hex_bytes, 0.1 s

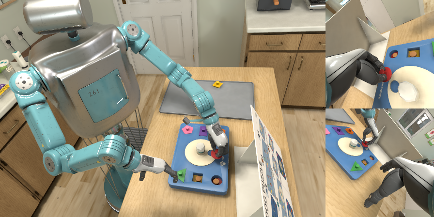R -118 721 416, 0 100 0, 100 0 -5, 96, tips 15 -12 123, 21 106 124, 4 106 125. L 114 797 558, -1 100 1, -53 -1 85, 7, tips 15 -33 124, 24 -57 125, 6 -54 125. Base. Camera 883, -10 68 72, 99 14 0

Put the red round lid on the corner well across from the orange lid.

8008008008008008000008008008008008008008008008008C3731823800800800FFF800800800800800800800800800800800800
